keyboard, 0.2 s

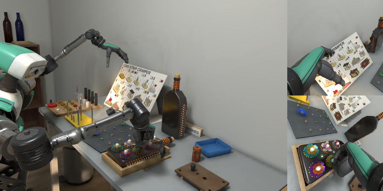R 5 484 871, 1 100 0, 21 -1 98, 0, tips 17 41 105, 19 51 106, 6 44 64, -10 42 57, -22 41 52. L -141 260 1438, 28 93 -23, -92 19 -34, 96, tips 15 12 123, 21 -106 124, 4 -106 125, -13 -107 122, -28 -104 102. Base. Camera 555, 1 30 95, 100 -4 0

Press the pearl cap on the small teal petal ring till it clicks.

R> a1 r6 thumb -1 -3 4 index -1 3 3
